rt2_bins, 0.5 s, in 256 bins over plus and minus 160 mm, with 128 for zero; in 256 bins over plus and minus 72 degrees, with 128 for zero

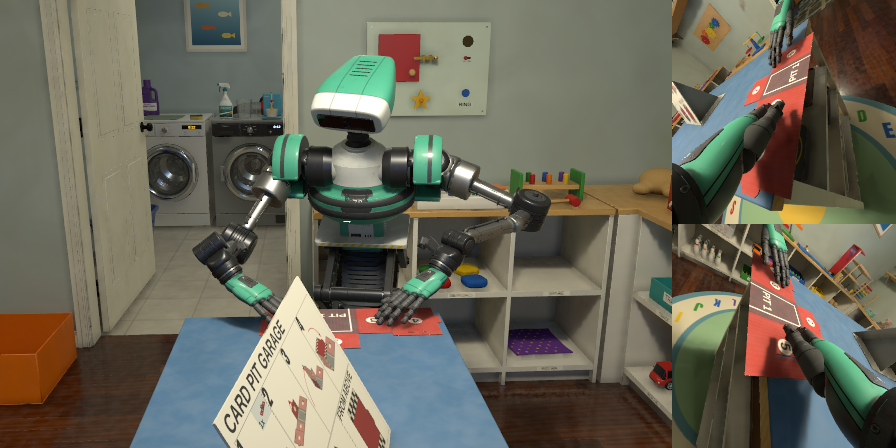R 626 -163 744, 3 10 -99, 26 96 10, 28, tips 55 104 74, 27 143 97, 2 150 105, -18 145 98, -39 120 88. L 524 175 739, 7 -8 -99, -68 73 -10, 30, tips 55 -104 75, 27 -144 97, 6 -153 102, -18 -145 98, -39 -121 88. Camera 1973 233 1366, -95 -16 -26, -16 99 0

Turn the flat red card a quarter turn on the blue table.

0 111 136 143 132 126 128 178 128 128 128 128 128 128 132 134 122 128 128 128 128 128 128 128 128 139 128 128 128 188 128 128 128 128 128 128 127 128 128 128 128 128 128 128 128
